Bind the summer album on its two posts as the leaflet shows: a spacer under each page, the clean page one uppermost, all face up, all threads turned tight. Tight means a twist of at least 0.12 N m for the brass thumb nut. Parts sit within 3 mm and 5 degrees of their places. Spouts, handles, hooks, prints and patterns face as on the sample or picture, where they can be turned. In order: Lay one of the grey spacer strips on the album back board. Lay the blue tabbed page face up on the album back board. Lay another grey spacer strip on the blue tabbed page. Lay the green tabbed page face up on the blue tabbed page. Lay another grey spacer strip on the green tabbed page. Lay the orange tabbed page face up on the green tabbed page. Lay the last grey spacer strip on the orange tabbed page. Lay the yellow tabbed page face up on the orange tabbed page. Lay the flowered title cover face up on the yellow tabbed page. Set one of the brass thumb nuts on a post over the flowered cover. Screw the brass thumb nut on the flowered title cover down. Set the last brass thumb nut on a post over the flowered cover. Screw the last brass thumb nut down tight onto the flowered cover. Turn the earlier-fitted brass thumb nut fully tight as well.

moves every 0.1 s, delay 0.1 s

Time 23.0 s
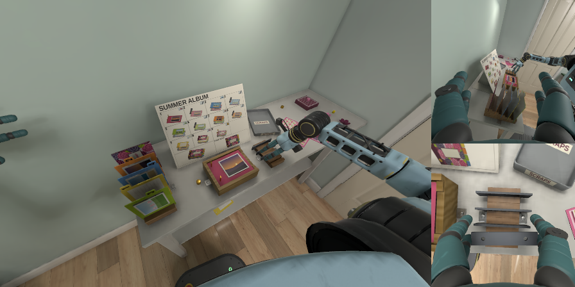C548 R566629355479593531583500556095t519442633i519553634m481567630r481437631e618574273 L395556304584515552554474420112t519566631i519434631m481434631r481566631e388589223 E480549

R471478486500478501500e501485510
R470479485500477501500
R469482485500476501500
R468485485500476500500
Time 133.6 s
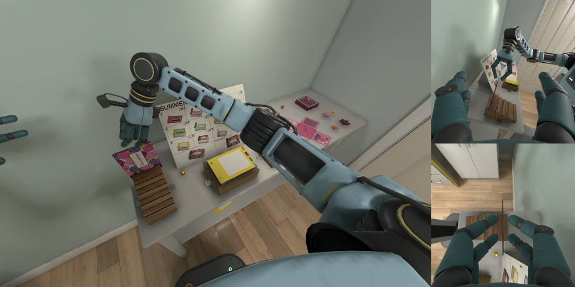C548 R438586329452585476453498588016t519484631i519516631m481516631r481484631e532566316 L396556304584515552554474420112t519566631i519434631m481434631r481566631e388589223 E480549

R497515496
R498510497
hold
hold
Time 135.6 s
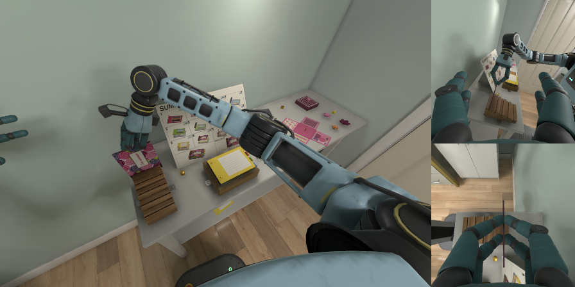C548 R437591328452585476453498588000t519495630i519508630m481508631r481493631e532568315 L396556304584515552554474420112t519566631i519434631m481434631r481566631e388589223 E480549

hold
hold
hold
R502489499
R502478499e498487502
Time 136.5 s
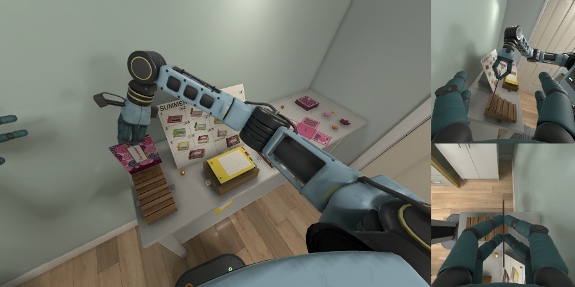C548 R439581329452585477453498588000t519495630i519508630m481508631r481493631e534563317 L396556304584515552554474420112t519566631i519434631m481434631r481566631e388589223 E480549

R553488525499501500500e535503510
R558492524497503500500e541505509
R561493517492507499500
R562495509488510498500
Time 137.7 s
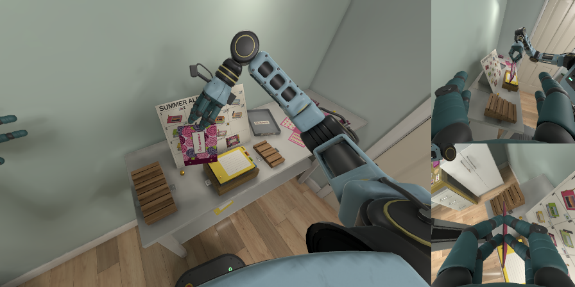C548 R493574336442573465488535593000t519495630i519508630m481508631r481493631e580573314 L395556303584515552554474420112t519566631i519434631m481434631r481566631e388589223 E480549

R536513500481514504500
R532516502482514505500
R527520504483514507500
R524522505483514507500e529508476
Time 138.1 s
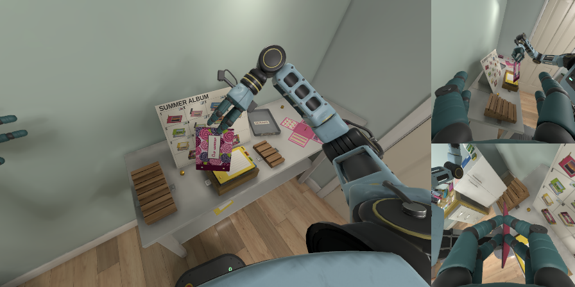C548 R505578336432561461501554584000t519495630i519508630m481508631r481493631e592577306 L395556304584515552554474420112t519566631i519434631m481434631r481566631e388589223 E480549

R522524505483514508500
R521524506484515508500
R521524505484515508500
R521524505484514508500
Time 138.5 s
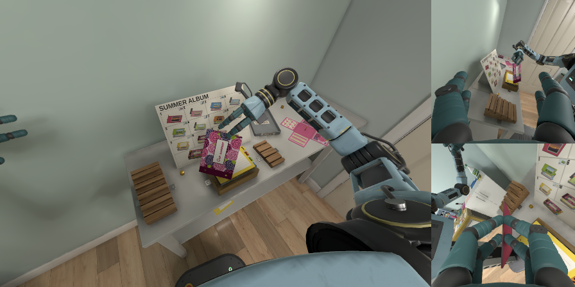C548 R512586338419546463508570571000t519495630i519508630m481508631r481493631e601580297 L395556304584515552554474420112t519566631i519434631m481434631r481566631e388589223 E480549

R521524505484514508500
R520524505484514509500i500497499
R520524505484515509500
R520524505484515509500
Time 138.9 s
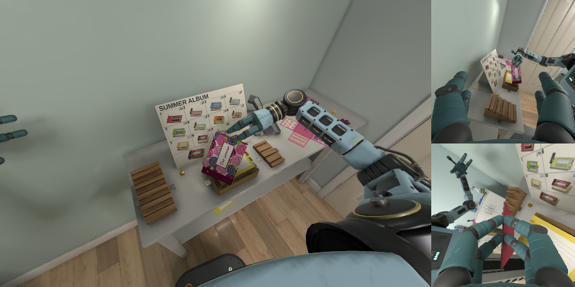C548 R519594341410531470511584554000t519495630i519508631m481508631r481493631e607581289 L395556304584515552554474420112t519566631i519434631m481434631r481566631e388589223 E480549

R520524505484514508500
R520523504484514508500e504512480
R520523504483514508500e499520478
R520523504483514509500e495526475
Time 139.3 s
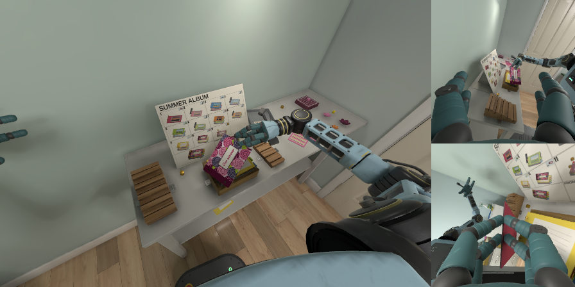C548 R526602343403516482509593535000t519495630i519508631m481508631r481493631e609585281 L395556304584515552554474420112t519566631i519434631m481434631r481566631e388589223 E480549

R520524504484514509500e492527476
R519524504484514508500e490527476
R518522504485514508500e491522478
R516520503486512507500e491520480
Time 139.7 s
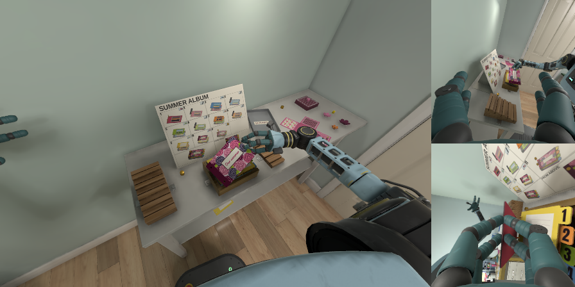C548 R532610345400505495504598517000t519495630i519508631m481508631r481493631e607592275 L395556304584515552554474420112t519566631i519434631m481434631r481566631e388589223 E480549

R511513502491508505500e493513487
hold
hold
hold
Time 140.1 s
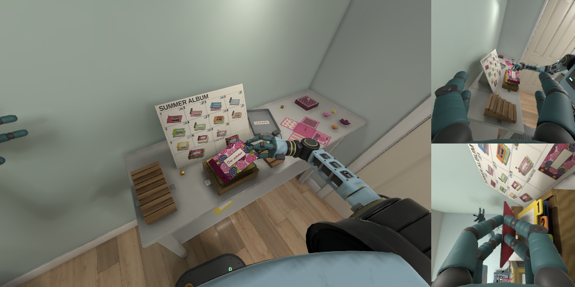C548 R536615346400498506499600504000t519495630i519508631m481508631r481493631e604598269 L395556304584515552554474420112t519566631i519434631m481434631r481566631e388589223 E480549

hold
hold
hold
R499499499
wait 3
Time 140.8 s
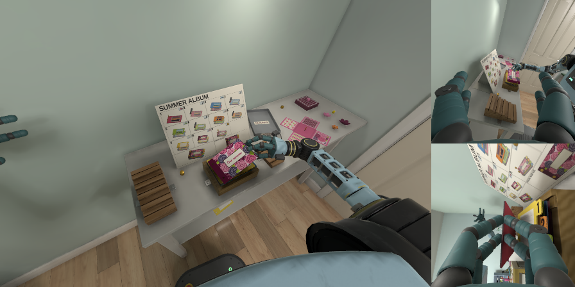C548 R536615346400498506499600504000t519495630i519508631m481508631r481493631e604598269 L395556304584515552554474420112t519566631i519434631m481434631r481566631e388589223 E480549

R500500499500502501500
R500500498500504501500
R500501498501505502500
R500501498501505502500
R500501498501505502500
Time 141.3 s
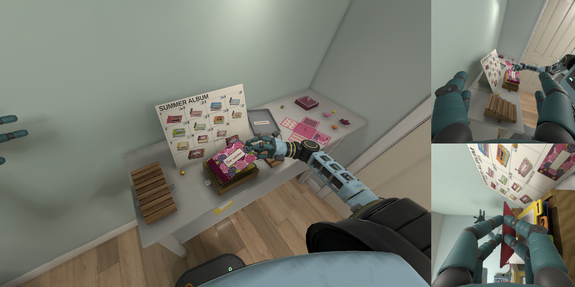C548 R536615346401497510498600505000t519495630i519508631m481508631r481493631e604599267 L395556304584515552554474420112t519566631i519434631m481434631r481566631e388589223 E480549

Re496506492
R501500498500502501500
R501500499500501501500
hold
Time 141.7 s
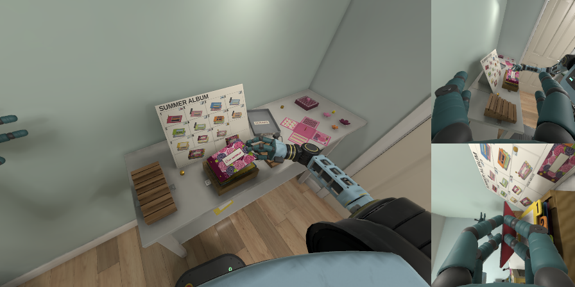C548 R536615346401496514496600505000t519495630i519508631m481508631r481493631e603600264 L395556304584515552554474420112t519566631i519434631m481434631r481566631e388589223 E480549

hold
R500502499
R500504499
R500506499500500499500
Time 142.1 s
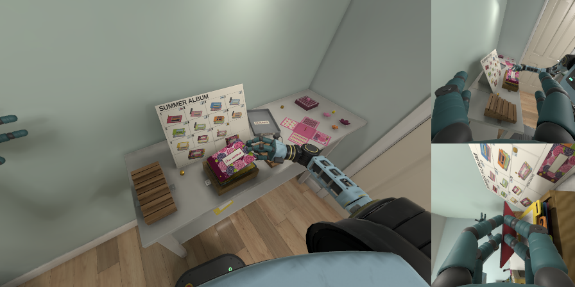C548 R536616346401495515496600506000t519495630i519508631m481508631r481493631e602601264 L395556304584515552554474420112t519566631i519434631m481434631r481566631e388589223 E480549

R500507499501500498500
R501507499502500495500
R501506499503500492500
R502505500504500488500
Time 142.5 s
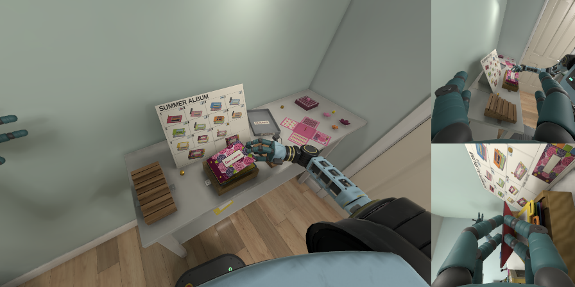C548 R536618346401500515501600507000t519495630i519508631m481508631r481493631e603600265 L395556304584515552554474420112t519566631i519434631m481434631r481566631e388589223 E480549

R501504500505501486500
R501503500505501485500
R501502499505501485500
hold
